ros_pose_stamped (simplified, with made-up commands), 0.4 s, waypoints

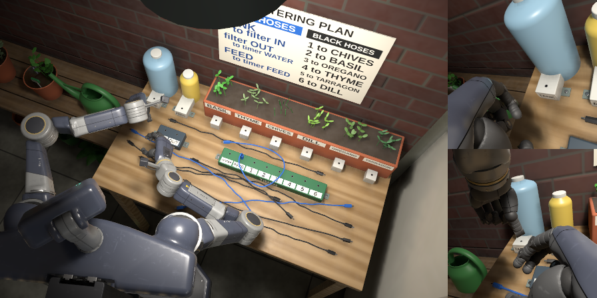R 463 -8 1016, 35 72 -60, 94 -30 19, 31, tips 15 22 125, 23 68 125, 6 69 125, -10 40 66, -21 39 60. L 597 14 1016, 4 -8 -100, -90 -44 0, 17, tips 17 -23 106, 17 -67 108, 6 -44 74, -10 -40 66, -21 -39 60. Base. Camera -160 -375 2372, 42 6 -91, 10 -100 -2
right_pose: {position: {x: 0.4628, y: -0.0082, z: 1.0159}, orientation: {x: -0.698, y: -0.560, z: -0.405, w: 0.191}}
right_gripper: {position: 0.0314}
right_thumb: {thumb_x: 0.0153, thumb_y: 0.0223, thumb_z: 0.1246}
right_index: {index_x: 0.0234, index_y: 0.0683, index_z: 0.1253}
right_middle: {middle_x: 0.0060, middle_y: 0.0691, middle_z: 0.1253}
right_ring: {ring_x: -0.0097, ring_y: 0.0404, ring_z: 0.0662}
right_little: {little_x: -0.0214, little_y: 0.0393, little_z: 0.0597}
left_pose: {position: {x: 0.5970, y: 0.0142, z: 1.0156}, orientation: {x: 0.849, y: -0.527, z: 0.037, w: 0.024}}
left_gripper: {position: 0.0171}
left_thumb: {thumb_x: 0.0166, thumb_y: -0.0233, thumb_z: 0.1065}
left_index: {index_x: 0.0172, index_y: -0.0672, index_z: 0.1078}
left_middle: {middle_x: 0.0062, middle_y: -0.0436, middle_z: 0.0743}
left_ring: {ring_x: -0.0096, ring_y: -0.0402, ring_z: 0.0658}
left_little: {little_x: -0.0214, little_y: -0.0386, little_z: 0.0597}
base: {forward: 0.0000, left: 0.0000, turn_left: 0.000}

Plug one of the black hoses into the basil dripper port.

right_pose: {position: {x: 0.5006, y: -0.0804, z: 0.9843}, orientation: {x: -0.693, y: -0.521, z: -0.419, w: 0.269}}
right_gripper: {position: 0.0265}
right_thumb: {thumb_x: 0.0153, thumb_y: 0.0250, thumb_z: 0.1241}
right_index: {index_x: 0.0234, index_y: 0.0680, index_z: 0.1248}
right_middle: {middle_x: 0.0060, middle_y: 0.0686, middle_z: 0.1247}
right_ring: {ring_x: -0.0099, ring_y: 0.0403, ring_z: 0.0666}
right_little: {little_x: -0.0213, little_y: 0.0393, little_z: 0.0596}
left_pose: {position: {x: 0.6508, y: -0.0489, z: 0.9208}, orientation: {x: 0.839, y: -0.543, z: 0.001, w: 0.002}}
left_gripper: {position: 0.0125}
left_thumb: {thumb_x: 0.0170, thumb_y: -0.0275, thumb_z: 0.1064}
left_index: {index_x: 0.0174, index_y: -0.0666, index_z: 0.1074}
left_middle: {middle_x: 0.0060, middle_y: -0.0435, middle_z: 0.0747}
left_ring: {ring_x: -0.0106, ring_y: -0.0402, ring_z: 0.0658}
left_little: {little_x: -0.0214, little_y: -0.0393, little_z: 0.0589}
